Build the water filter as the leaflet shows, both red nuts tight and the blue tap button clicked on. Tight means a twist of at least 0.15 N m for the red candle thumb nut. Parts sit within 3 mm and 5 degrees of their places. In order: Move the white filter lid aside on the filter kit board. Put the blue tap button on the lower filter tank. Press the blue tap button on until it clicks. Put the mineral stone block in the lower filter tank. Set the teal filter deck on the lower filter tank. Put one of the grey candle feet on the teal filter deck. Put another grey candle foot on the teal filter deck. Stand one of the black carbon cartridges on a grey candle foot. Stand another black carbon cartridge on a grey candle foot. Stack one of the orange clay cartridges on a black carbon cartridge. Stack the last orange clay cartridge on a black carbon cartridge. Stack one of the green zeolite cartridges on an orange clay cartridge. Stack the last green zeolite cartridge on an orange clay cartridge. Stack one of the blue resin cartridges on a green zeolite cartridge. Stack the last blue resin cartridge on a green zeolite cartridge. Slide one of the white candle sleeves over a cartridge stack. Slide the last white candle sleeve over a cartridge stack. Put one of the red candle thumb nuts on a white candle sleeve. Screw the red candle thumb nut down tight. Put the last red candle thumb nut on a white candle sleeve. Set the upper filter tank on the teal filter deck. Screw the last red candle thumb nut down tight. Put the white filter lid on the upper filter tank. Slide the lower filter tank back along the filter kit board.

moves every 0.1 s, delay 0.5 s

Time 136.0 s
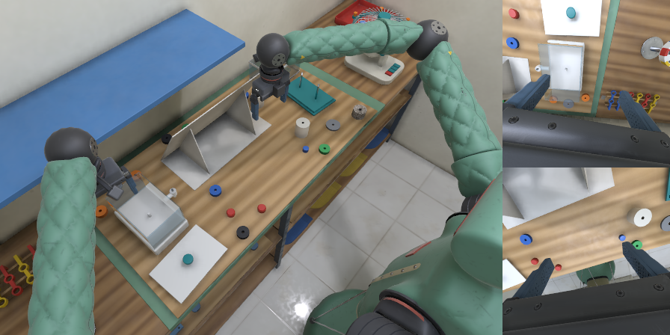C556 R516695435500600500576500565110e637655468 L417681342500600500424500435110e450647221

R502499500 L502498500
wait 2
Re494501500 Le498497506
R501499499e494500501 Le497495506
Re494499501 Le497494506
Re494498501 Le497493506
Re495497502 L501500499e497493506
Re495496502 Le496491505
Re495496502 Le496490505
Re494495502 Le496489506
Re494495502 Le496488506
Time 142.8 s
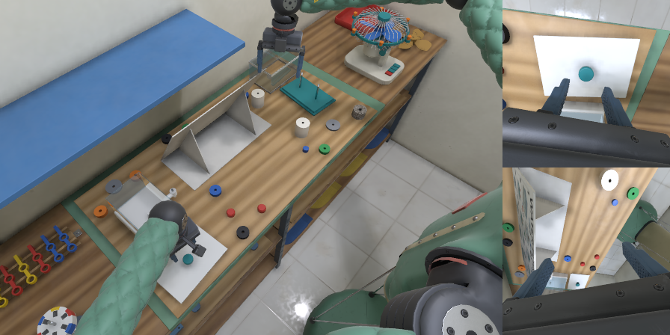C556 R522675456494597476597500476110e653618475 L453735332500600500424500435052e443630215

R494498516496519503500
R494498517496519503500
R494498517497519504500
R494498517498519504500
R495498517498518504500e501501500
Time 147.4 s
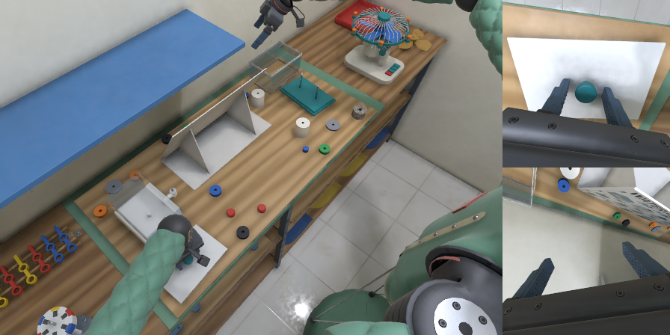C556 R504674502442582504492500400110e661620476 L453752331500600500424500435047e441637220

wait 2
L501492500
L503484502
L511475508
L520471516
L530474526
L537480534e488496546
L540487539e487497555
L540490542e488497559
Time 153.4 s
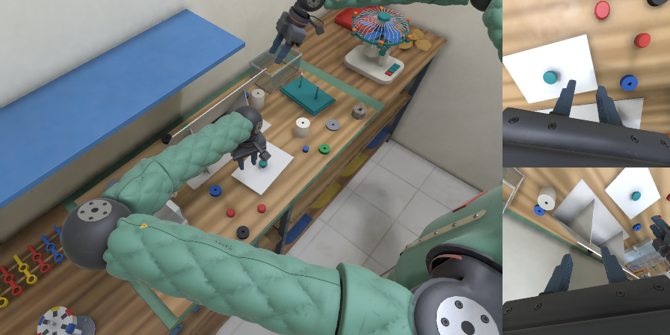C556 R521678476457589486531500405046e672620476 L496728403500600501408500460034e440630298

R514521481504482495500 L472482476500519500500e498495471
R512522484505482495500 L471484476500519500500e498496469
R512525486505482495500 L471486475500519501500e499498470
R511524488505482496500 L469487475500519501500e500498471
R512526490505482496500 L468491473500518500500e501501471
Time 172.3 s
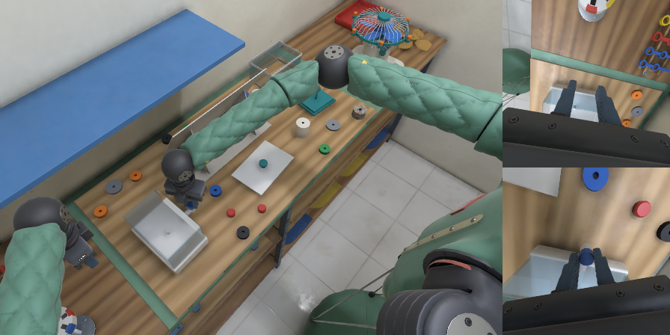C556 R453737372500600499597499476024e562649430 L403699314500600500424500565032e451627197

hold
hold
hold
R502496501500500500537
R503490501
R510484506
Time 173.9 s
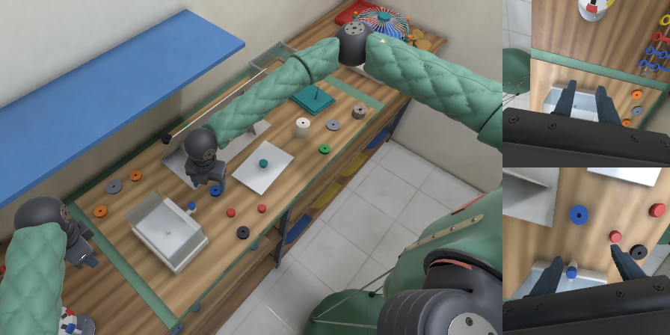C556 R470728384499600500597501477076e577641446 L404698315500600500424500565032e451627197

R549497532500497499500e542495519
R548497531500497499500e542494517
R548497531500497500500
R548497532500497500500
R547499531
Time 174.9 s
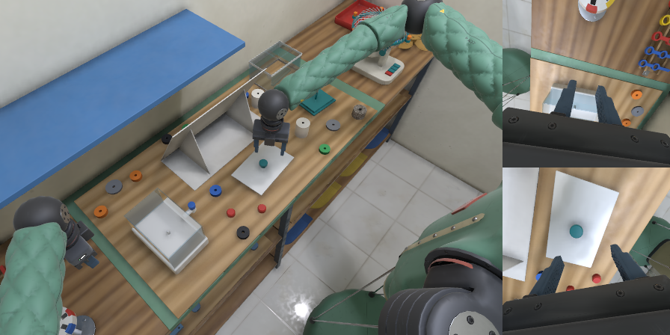C556 R519725417499600500599501486076e628634472 L403699315500600500424500565032e451627197

R546502534500497500500
R546502533500497500500e547499498
R547503533e546498496
R546503533500498500500e545499495
R547504534500497500500e545502492
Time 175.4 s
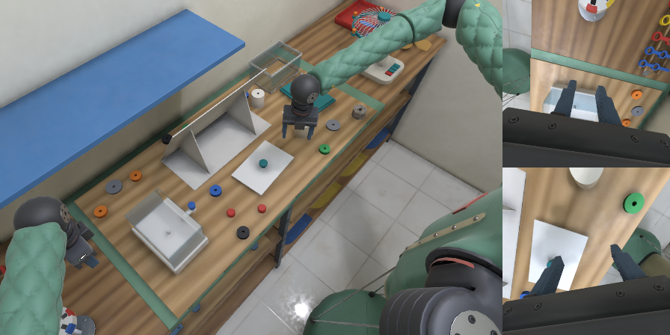C556 R543726434500600500600500490076e656633476 L403699315500600500424500565032e451627197

R546503533e542502491
R546504534500498500500e541502490
R545504533500498500500e538502489
R545504533500498500500e537501488
R546505533
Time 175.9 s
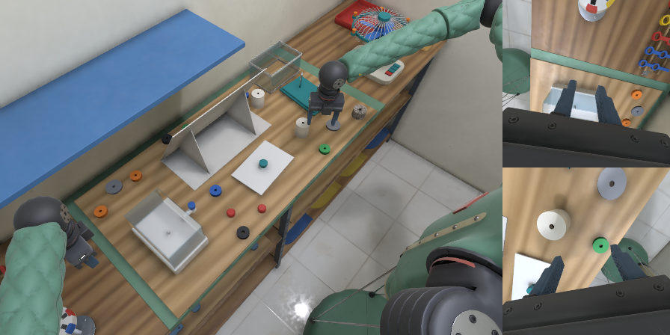C556 R567728452500600500600500495076e685632475 L403699315500600500424500565032e451627197

R546506533501498499500
R544507532
R541507530500499500500
R534508525
R523507517
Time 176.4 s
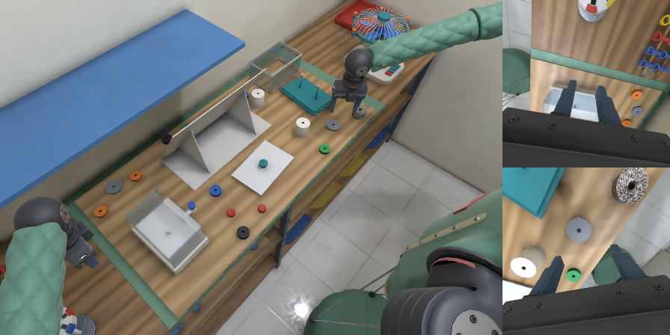C556 R590731470499600499600501499076e710632468 L403699315500600500424500565032e451628197

R512505508e498500501
hold
hold
hold
hold
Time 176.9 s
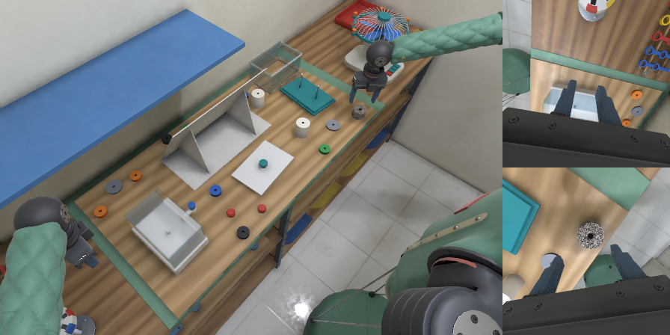C556 R611735486500600499600500501076e727635460 L404698315500600500424500565032e451628197

hold
hold
R501499499
hold
R500499499
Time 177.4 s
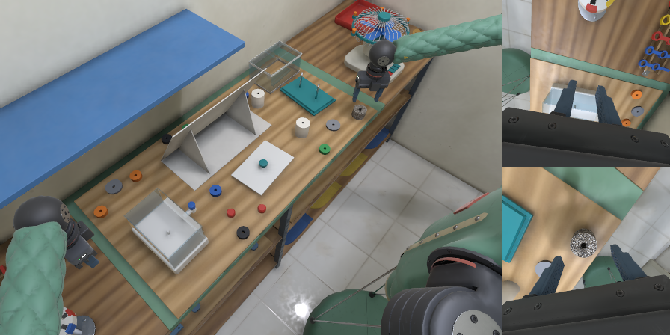C556 R614736488500600499600500501076e728634459 L403699315500600500424500565032e451628198

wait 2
R501503499
R500509499
R499518499
R499524499
R500527499
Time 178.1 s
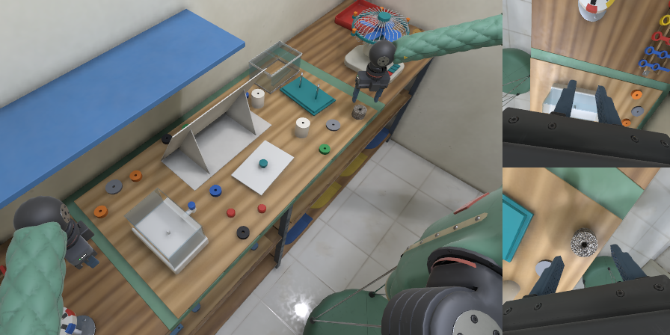C556 R614736488500600500600500501076e728634459 L403699315500600500424500565032e451628197

R501524499
R501517499
R501510499e488500506
R501504499e490498505
Re494501503
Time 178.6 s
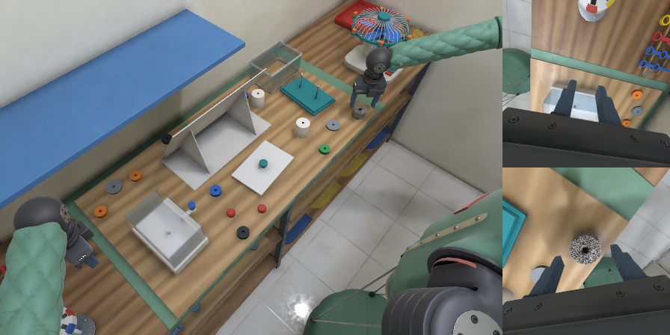C556 R613745487500600499600500501076e726636461 L403699315500600500424500565032e451628197

hold
R501499500500500500467
R501499500
R501500500
hold
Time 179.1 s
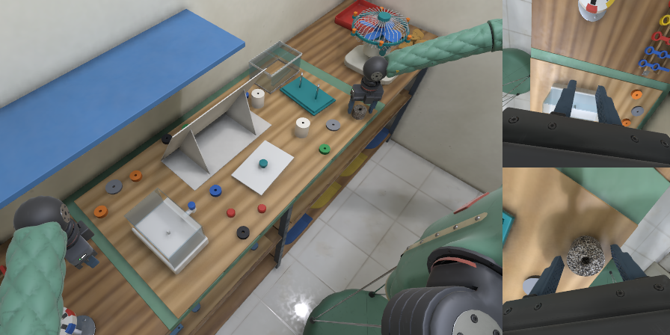C556 R613752487500600500600500501076e722638462 L403698315500600500424500565032e451627197

hold
hold
hold
hold
R501493499
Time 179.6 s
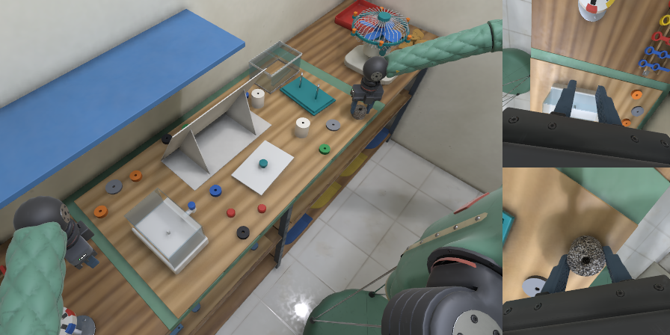C556 R613752487500600500600500501052e723638462 L403699315500600500424500565032e451627197

R499486498
R491476491
R482469482500499500500
R471469473501497500500
R464474467500496500500e471493514
R459480464500496500500e462493517
R459484465500496500500e459494517
R458487463500496500500
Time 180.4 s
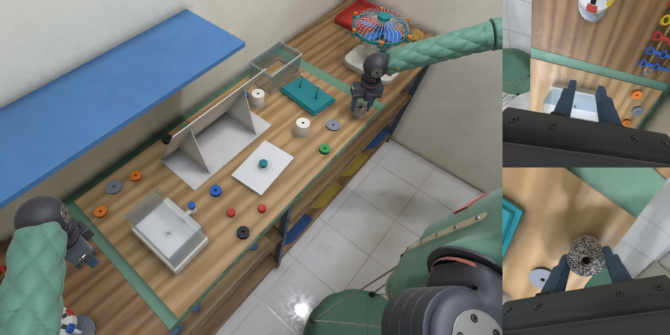C556 R610745485500600500600500502052e723637462 L404698315500600500424500565032e451628197

R460488463499496500500
R458489461499495500500
R459490463500494501500e447499513
R458490463500494501500e445497512
R457490463500494501500e443498510
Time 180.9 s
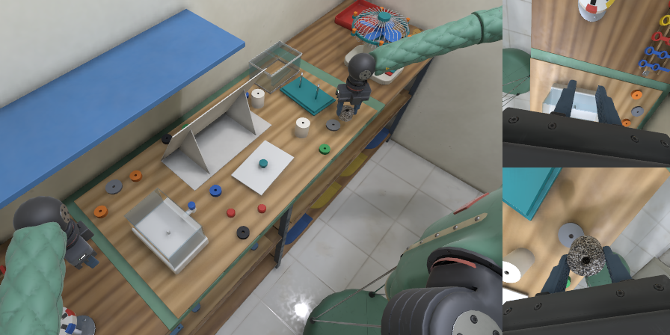C556 R590734468500600500600500508052e710634468 L403699315500600500424500565032e451627197

R457491464500494500500e442500508
R458490465500494500500e441500505
R457490466500494500500e441500503
R457490467500494501500e441499500
R456490467500493501500
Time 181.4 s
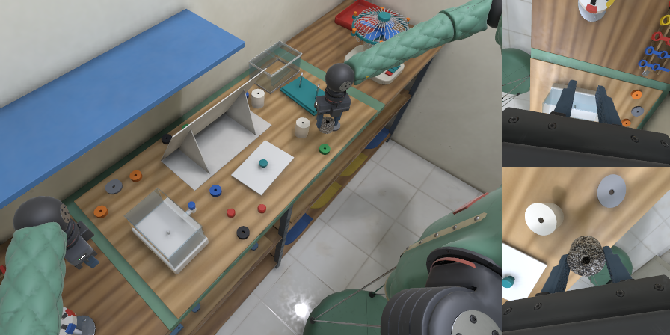C556 R568729448500600500598500518052e687632474 L403699314500600500424500565032e451628197

R455490467500493501500
R456491467499493500500
R455491467499493500500e441501490
R455492467500493500500e439501487
R455491467500494501500e441500484
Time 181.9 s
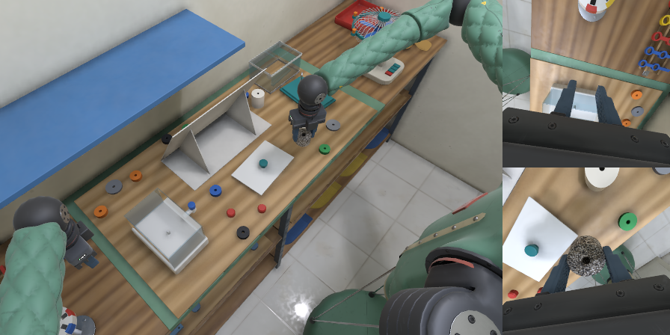C556 R544725430500600500596500529052e658631476 L403699315500600500424500565032e451627197

R455491466500494501500
R456492467500494501500
R455491466500493501500
R455492466500494501500
R455492466500494500500
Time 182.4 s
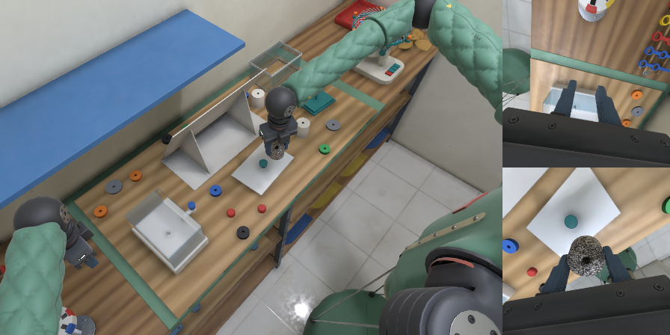C556 R519721412501600500591499541052e629631472 L403699315500600500424500565032e451627197

R456492468500494500500
R456491467500494501500e449503469
R456492466500495501500e450503466
R455493466500495501500e451504463
R455493466500495501500
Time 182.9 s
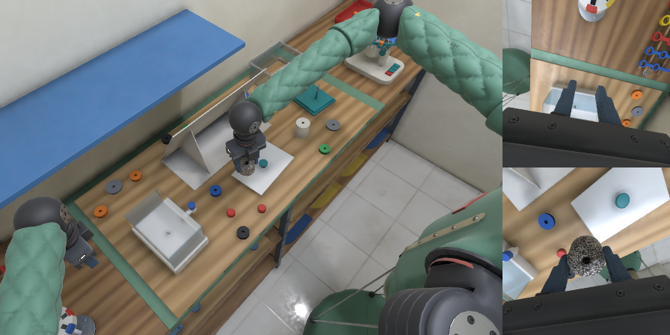C556 R495718395500600500586500551052e601631462 L403699314500600500424500565032e451627197

R455493466500495501500
R456493467500496501500
R456494466500496501500
R457495467501497501500
R458497468501498501500
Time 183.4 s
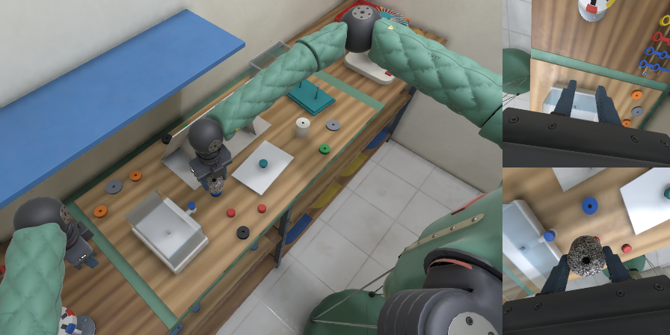C556 R471715377501600499581500559052e577631446 L403699314500600500424500565032e451627197

R463499471500498501500
R473502479
R484503488
R494501496
hold
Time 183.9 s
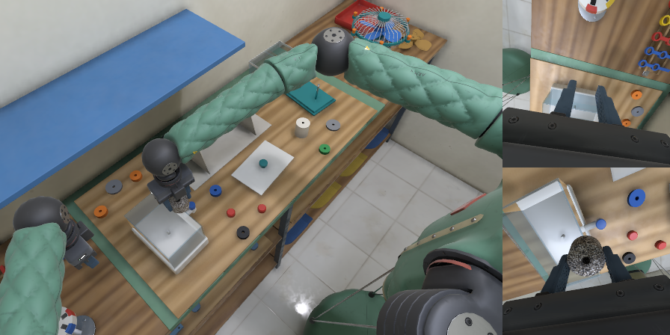C556 R447713359500600500576500565052e556633426 L403699314500600500424500565032e451627197

hold
hold
R502504500
R502511500
R502522500
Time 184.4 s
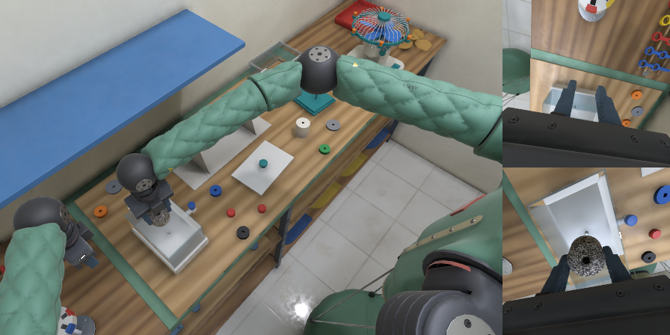C556 R436714351500600500575500566052e547636412 L403699315500600500424500565032e451627197

R502530500
R503535500
R502533500500500500500
R502529500
R502522499
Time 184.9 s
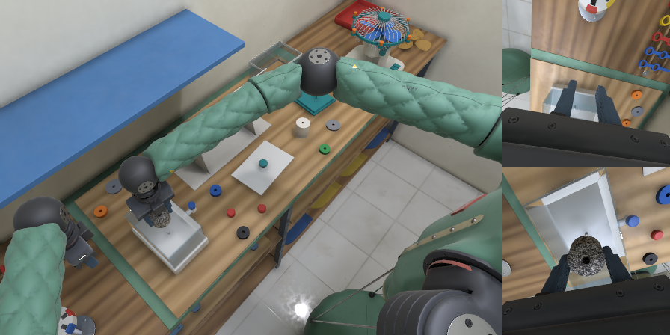C556 R436718351500600500575500566052e546637412 L403699314500600500424500565032e451627197

R502517499
R502512500
R502509501
R502508501
R501503500
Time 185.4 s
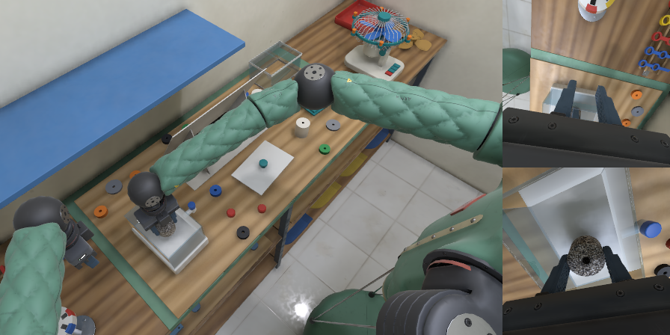C556 R436735352500600500575500566052e546647409 L403699315500600500424500565032e451627197

hold
hold
hold
R502499500500500500516
hold
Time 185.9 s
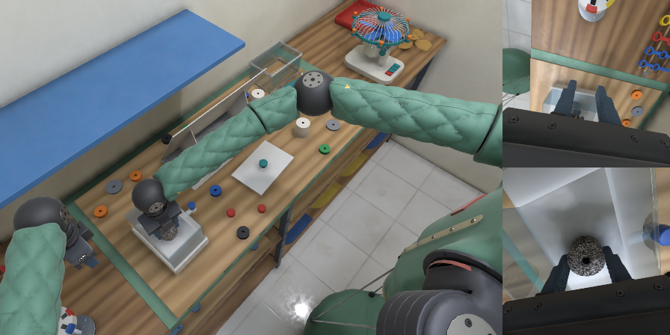C556 R436742352500600500575500566052e546652408 L403699315500600500424500565032e451627197

hold
hold
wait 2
R501494500
R501488500
R501476499
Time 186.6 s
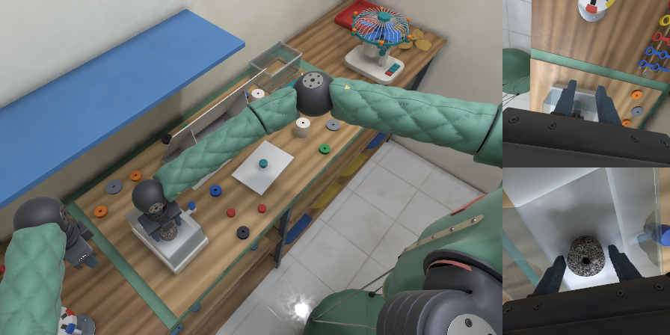C556 R436742352500600500575500566068e546652408 L403699314500600500424500565032e451627197

R502463499
R503457501501500500540
R503459503500500500540
R510468510500501500540
R520476522500503500521
R529483535500505500500
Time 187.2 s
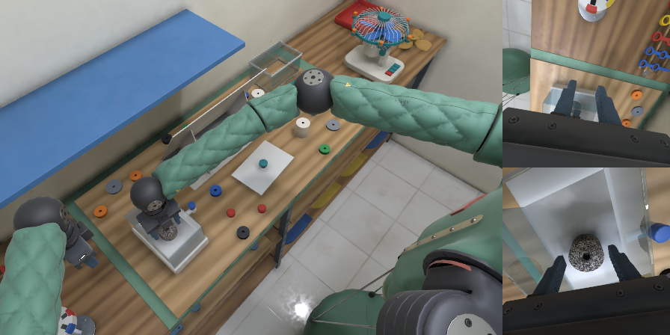C556 R436737351500600500575500566068e546649408 L403699315500600500424500565032e451627197

R535488541500507500500
R539492545500510500500
R539494544500511500500
R539496544500512499500
R539497543500512499500
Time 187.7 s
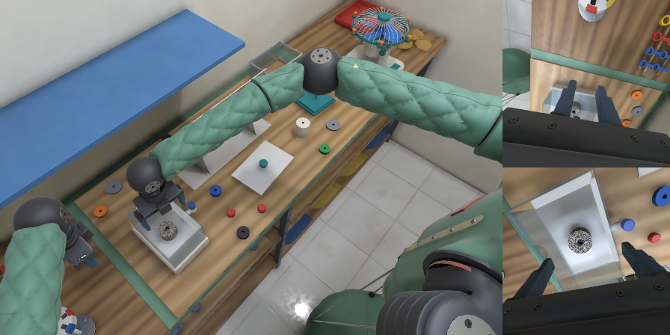C556 R440720356500600500577500564110e550638417 L403699314500600500424500565032e451627198

R540498543500513500500e535497531
R540498543500514500500
R541497544500515499500
R541497542500514499500
R542498541500515500500
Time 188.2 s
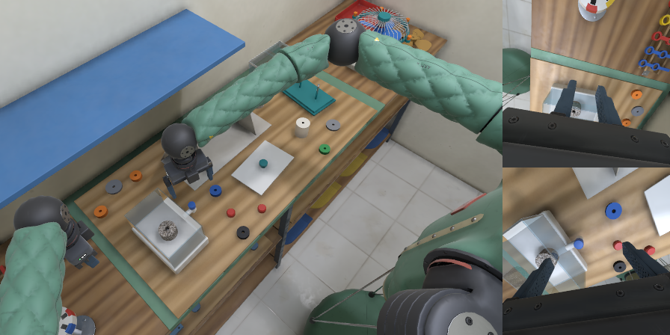C556 R458716379500600500586500550110e568634438 L403698315500600500424500565032e451627197

R542498540500516500500
R542498541500517500500e539498520
R542498541500517500500
R542498540500516500500
R542498541500516499500
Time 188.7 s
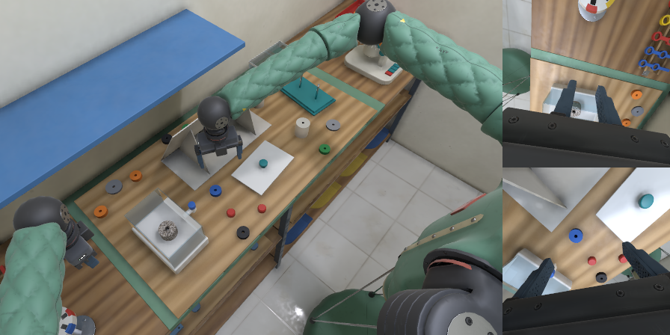C556 R479716401500600500596500527110e590631456 L403699315500600500424500565032e451628197

R541498543500517499500
R539499542500516500500e540499511
R539500543500516500500
R539499545500516500500
R537500545500516500500
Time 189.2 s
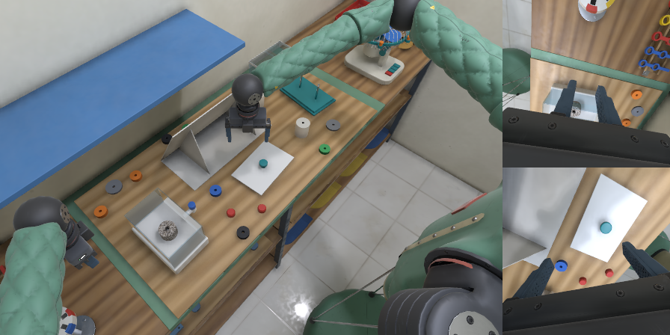C556 R500716423500600500600500497110e615629468 L403699315500600500424500565032e451627197

R536501547500516500500
R535501548500516500500e531502503
R534501548500515500500
R532501547500513500500
R532503548500513499500
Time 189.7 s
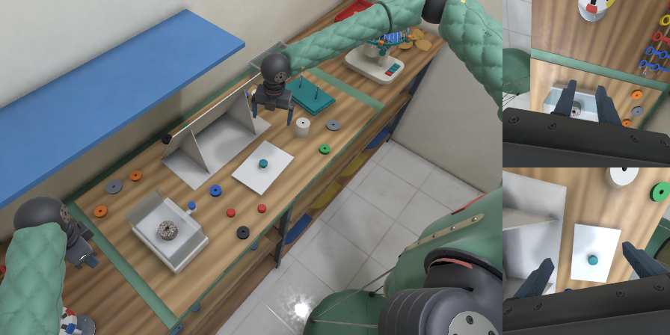C556 R521716446500600500595500468110e640628475 L403699315500600500424500565032e451628197

R531502549501513499500e519504500
R532503550501512500500e519503499 Le495499509
R531503550500510501500e517502499
R531505550500510500500
R528503549501508500500
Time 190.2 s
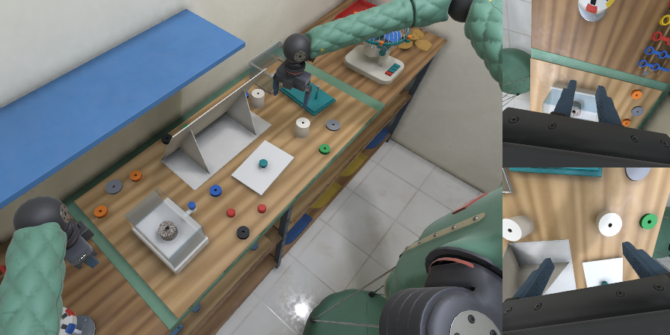C556 R538717471500600500582500443110e661629476 L403699315500600500424500565032e451628197

R527507545501505500500
R521508537500503500500
R515508526
R508505513
R504502504
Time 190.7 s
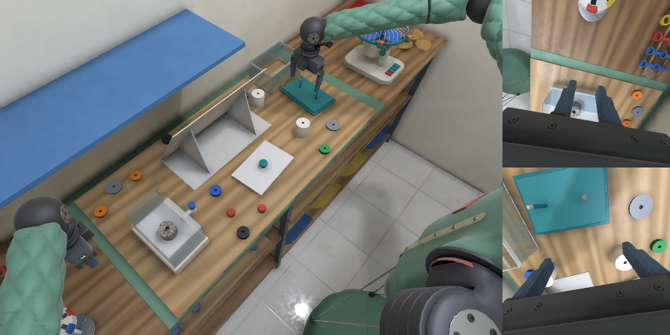C556 R554719497500600500569500427110e675630476 L403699315500600500424500565032e451628197

hold
hold
hold
R500504500
R499510501
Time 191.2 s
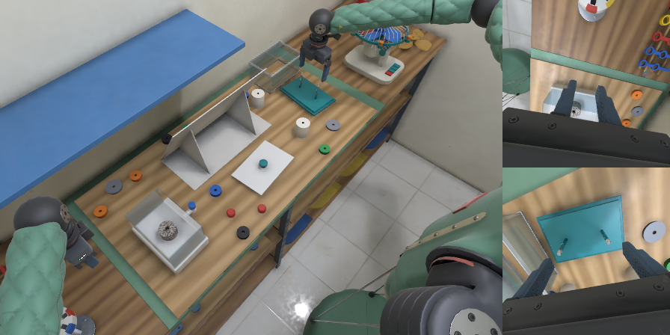C556 R563723514500600499565499424110e679633475 L403699315500600500424500565032e451628197

R499521501
R500528501e485511501
R501531500
R502526500501499501500
R502521500
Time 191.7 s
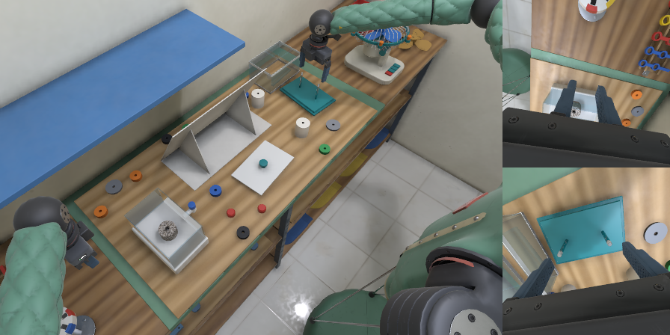C556 R563725514500600500565499424110e679633475 L403699314500600500424500565032e451628197

R502513500
R501505499
hold
hold
R501499500500500500480
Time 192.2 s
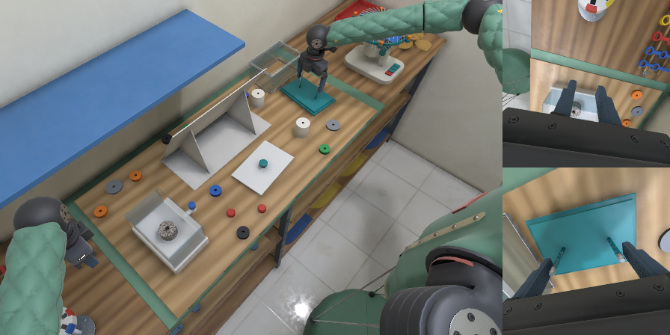C556 R562739514500600500565500424110e675638476 L403699315500600500424500565032e451628197

hold
hold
hold
hold
hold
hold
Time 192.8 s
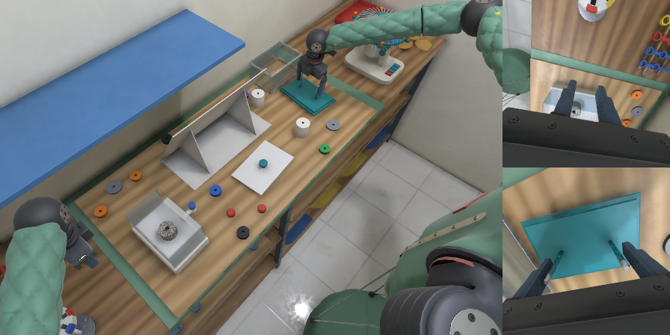C556 R562742514500600500565500424110e675640476 L403699314500600500424500565032e451628197

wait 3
R501492499
R501483498
R497469490
R493459480
R489458468
R485462460e491485502
R482470455499499500500e486487501
R480473452e482489502 Le495499510
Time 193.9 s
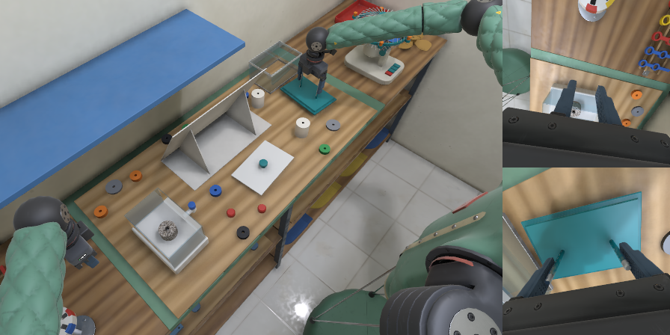C556 R562739514500600500565500424102e675639476 L403699315500600500424500565032e451628197

R480479450500499500500e478495502
R479479450500499500500e476493502 Le496493509
R479484447e472494501
R479485449500498500500 Le496502508
R477483449
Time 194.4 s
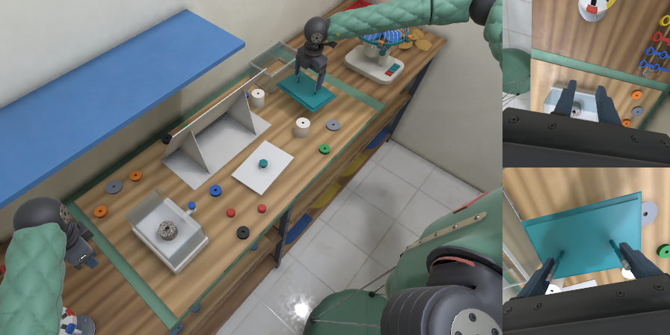C556 R555720497500600501566501425102e676630476 L403698314500600500424500565032e451628197

R476485448
R476490448499499500500
R475488449499498500500
R474490450
R473491450500499501500
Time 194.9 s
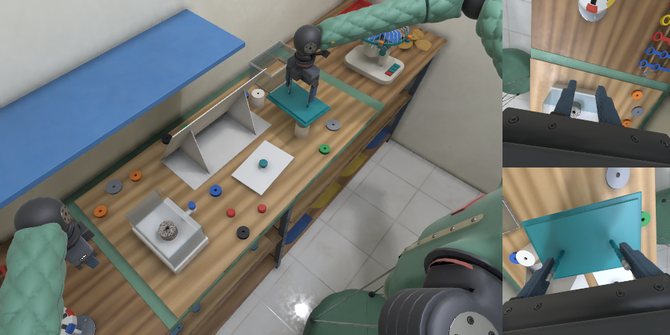C556 R544712471500600500567500426102e667625476 L403699315500600500424500565032e451628197

R471491450500498501500e451497493
R469492451
R467493455500498500500
R465495456
R461496458e442502483
